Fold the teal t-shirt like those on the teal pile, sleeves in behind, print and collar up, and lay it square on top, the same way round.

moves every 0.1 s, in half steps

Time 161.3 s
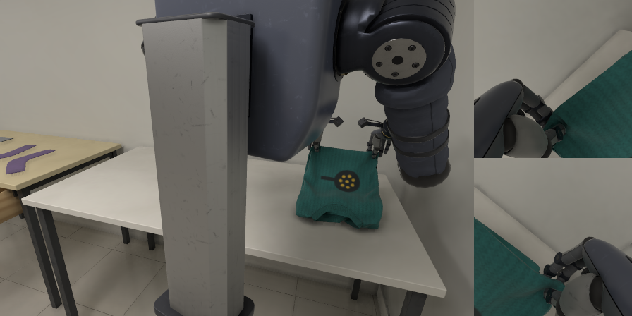C520 R633583493505598521522479595002t513542622i526557626m504561627r487552622l472553610e602553385 L581584508510598519453521414000t521454621i515438626m503443625r487448622l473445609e483540476

R485500476 L486500477 B514500500
R486500477 L485500479 B514500500
R485500476 L485500476 B514500500
R483500474 L482500473 B515500500
R483500472 L482500473 B516500500
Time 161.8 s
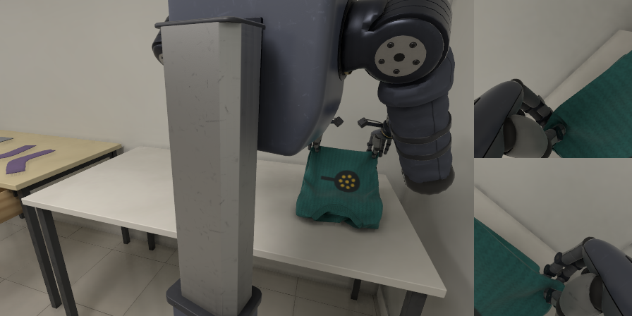C520 R633584493505598521522479595002t513542622i526557626m504561627r487552622l472553610e605557384 L581584508510598518453521414000t521454621i515438626m503443625r487448622l473445609e483542482

R483500472 L482500473e484502501 B516500500
R483500472 L483500472 B517500500
R482500470 L482498470 B517500500
R480500472 L482500470 B517500500
R480500472 L480500472 B517500500
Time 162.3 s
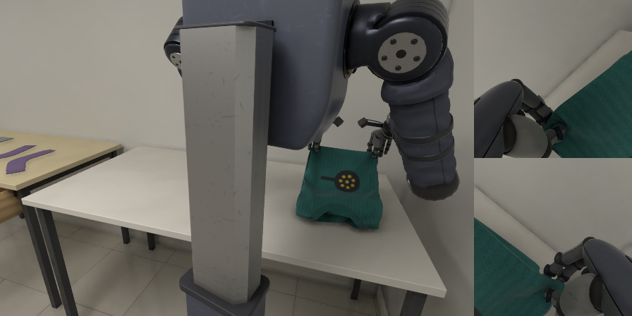C520 R633584493505598521522479595002t513542622i526557626m504561627r487552622l472553610e608561384 L581584508510598518453521414000t521454621i515438626m503443625r487448622l473445609e484544489

R482500470 L479500470 B518500500
R482500470 L480500472 B517500499
R482500470 L483500472 B517500499
R482500470 L482500470 B517500500
R482498470 L480500472e487504498 B517500500
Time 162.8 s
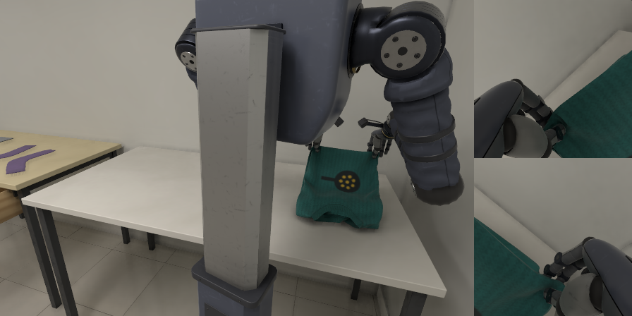C520 R633584492505598521522479595002t513542622i526557626m504561627r487552622l472553610e611563384 L581584508510598518453521414000t521454621i515438626m503443625r487448622l473445609e486547495

R482500473 L482500473e489502500 B517500500
R482500473 L482500473 B516500500
R483500474 L482500473 B515500500
R485498473 L483500474 B515500500
R485500473 L483498474 B515500500
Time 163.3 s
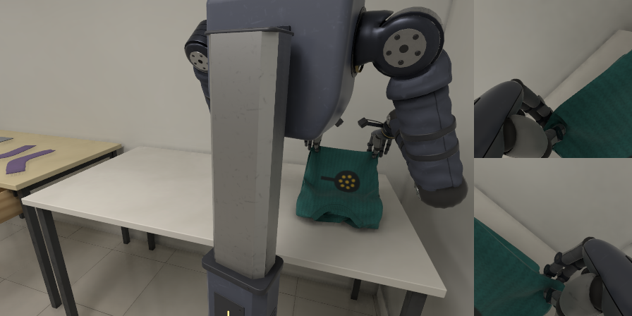C520 R633583492505598521522479595002t513542622i526557626m504561627r487552622l472553610e614565384 L581584508510598518453521414000t521454621i515438626m503443625r487448622l473445609e487548501

R486500477 L485500476 B514500500
R485500479 L486502477 B513500500
R486498480 L486500480 B512500500
R486500480 L486498480 B512500500
R489500480 L487500481 B511500500
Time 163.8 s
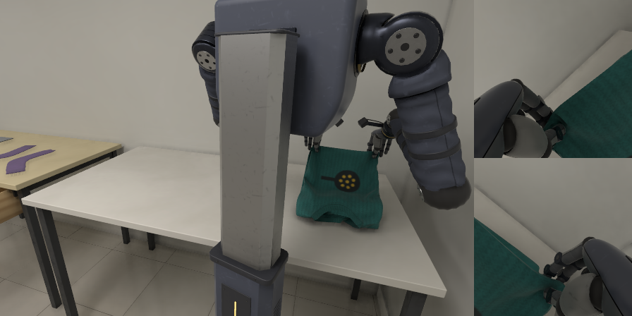C520 R633583492505598521522479595002t513542622i526557626m504561627r487552622l472553610e616566384 L581584508510598518453521414000t521454621i515438626m503443625r487448622l473445609e489550506

R490500482 L490500484 B509500500
R492500486 L492500486e499500501 B508500500
R492500486 L492498486 B508500500
R493498490 L492498489 B507500500
R494498491 L494500491 B505500500
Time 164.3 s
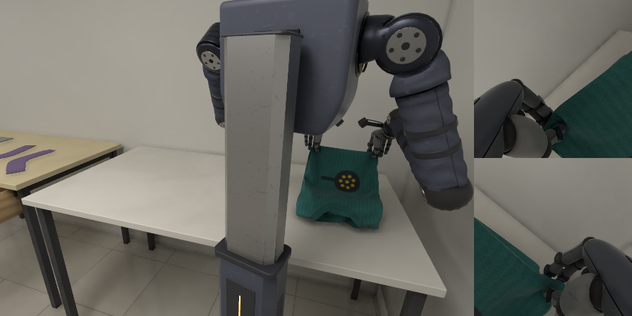C520 R633583492505598521522479595002t513542622i526557626m504561627r487552622l472553610e617566384 L581583508510598518453521414000t521454621i515438626m503443625r487448622l473445609e490551509

R496500493 L496500493 B504500500
R496500493 L496500493 B503500499
B502500499
L499500499
hold
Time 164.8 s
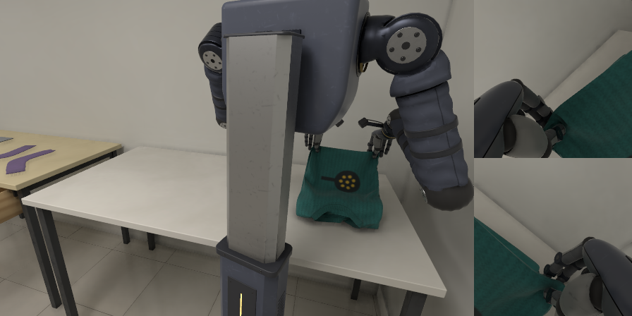C520 R633584492505598521522479595002t513542622i526557626m504561627r487552622l472553610e617566384 L582584508509598518453521414000t521454621i515438626m503443625r487448622l473445609e491551510

hold
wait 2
R500498500e503506503 L500498500e501504501
Re506514506 Le504512504
Re508522509 Le507520507
Re510528510 Le508524509
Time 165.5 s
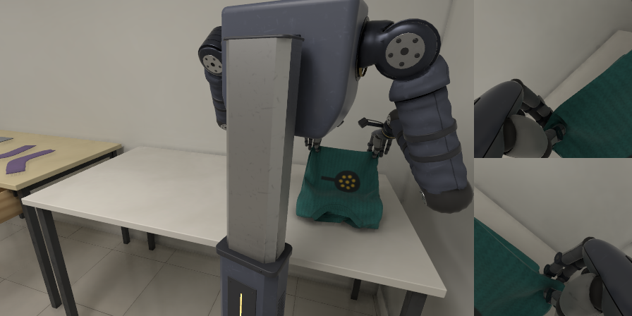C520 R633584492505598521522479595002t513542622i526557626m504561627r487552622l472553610e618569385 L581584508510598518453521414000t521454621i515438626m503443625r487448622l473445609e492553511

Re511530511 Le510526507
Re513532513 Le511528509
Re514532514 Le511528509
Re513528513 Le510524507
Re510522510 L500500500e508520506
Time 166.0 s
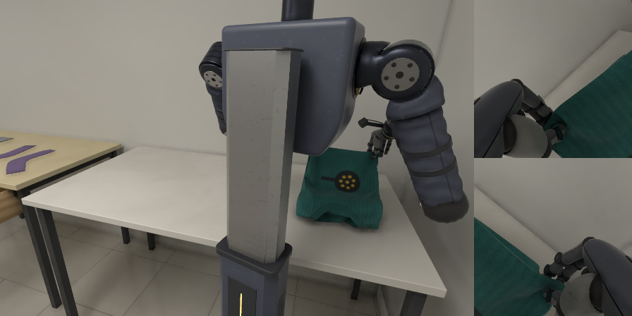C520 R633584492505598521522479595002t513542622i526557626m504561627r487552622l472553610e621577388 L581584508510598518453521414000t521454621i515438626m503443625r487448622l473445609e494561513

R500500500 Le506514503
hold
hold
hold
R501506504 L501508507499500501500
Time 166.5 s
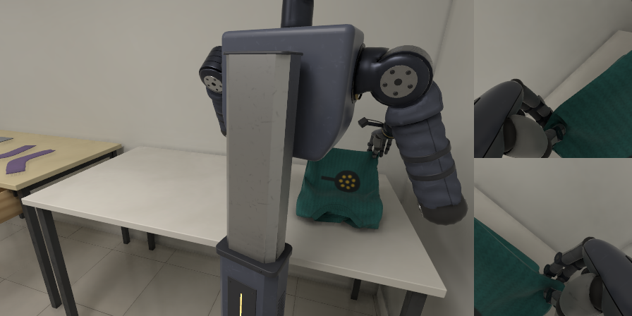C520 R633583492505598521522479595002t513542622i526557626m504561627r487552622l472553610e622579389 L582583508510598518453521414000t521454621i515438626m503443625r487448622l473445609e495562513

R503512511497500500500 L503512514
R504514518496500501500 L504514516496500501500
R505514520496500501500 L504514518
R505514520496500501500 L505514520496500501500
R505514520496500501500 L505514520
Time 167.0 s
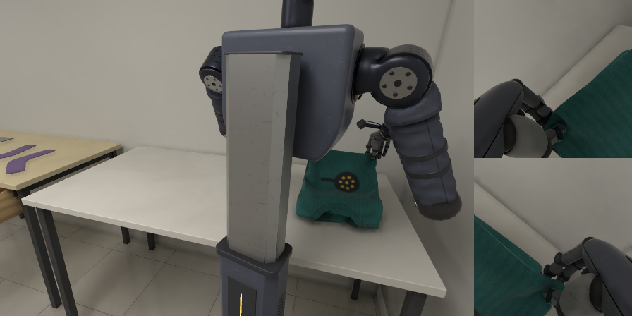C520 R634587497503598517522483596002t513542622i526557626m504561627r487552622l472553610e622579393 L583588512508599515452517414000t521454621i515438626m503443625r487448622l473445609e494562513

R505516520494500500500 L507516521496500501500
R505516523494498500500 L505516523496498501500
R507518524496498501500 L507518524496498501500
R507518524496500501500 L507518524497500503500
R507520524496500501500 L507518524494500503500
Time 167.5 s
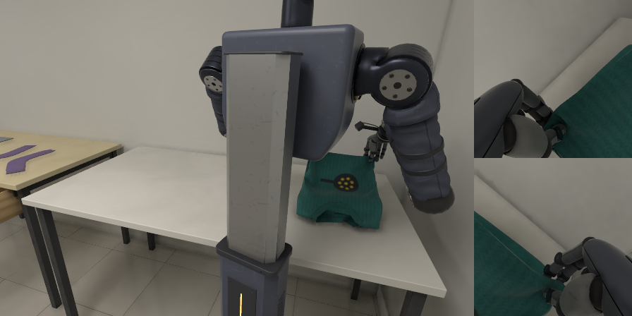C520 R636592503503599512522488597002t513542622i526557626m504561627r487552622l472553610e623578400 L585592519506599511452513413000t521454621i515438626m503443625r487448622l473445609e493562514

R505518526494500500500 L508518526494500503500
R505520526494500500500 L508520526496500501500
R507520527496500501500 L508520526496500501500e501494507
R508520526496500501500 L508522526494500503500
R508518528494500500500 L508520526494500503500
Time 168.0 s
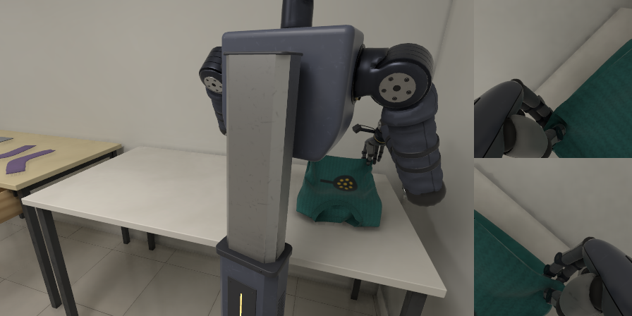C520 R638598510502600507522493597002t513542623i526557626m504561627r487552622l472553610e623577407 L587598525503600506452507412000t521454621i515438626m503443625r487448622l473445609e494561515

R508520526493500501500 L508520526494500503500
R508520526493500501500 L507520527494500503500
R507520527493500501500 L508520528494500503500
R507520527493500501500 L510520527494500503500
R508520526493500501500 L508520526494498503500
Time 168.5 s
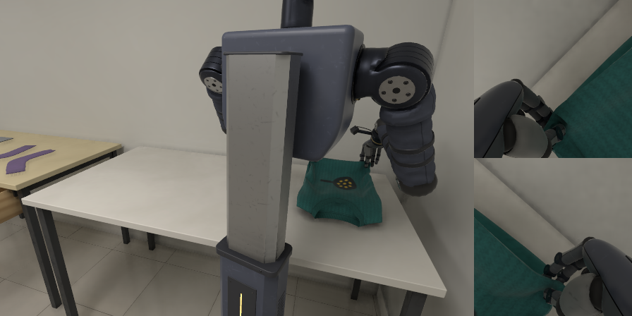C520 R640604517500600500522500598002t513542623i526557626m504561627r487552622l472553610e623575416 L589604532500600500452500412000t521454621i515438626m503443625r487448622l473445609e496560515

R508520526493500501500 L508520526493498504500
R508520526493500501500 L508520526493500504500
R507518524493500501500 L507520524494500503500
R507518524493500501500 L505518523494500503500
R508518523493500501500r501498500 L505516523494500503500
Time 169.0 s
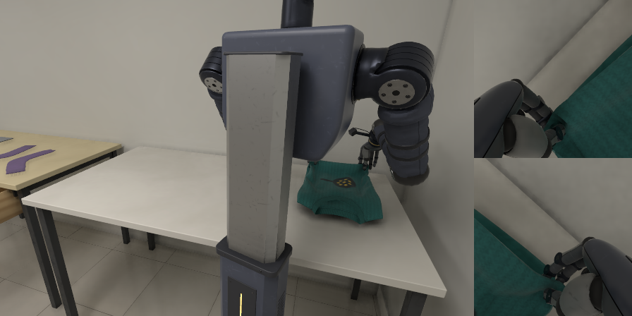C520 R642608523499600494522506597002t513542623i526557626m504561627r487552622l472553610e623571425 L591609538497600495452494412000t521454621i515438626m503443625r487448622l473445609e499559515

R505518523494500503500 L507516521494500503500
R505516520496500501500e507482524 L507516521494500503500
R507514518494500500500l500499500e513478521 L507516518496500501500
R508514517494500500500e511478523 L505514517496500501500
R505512517496500501500 L505514517496500501500
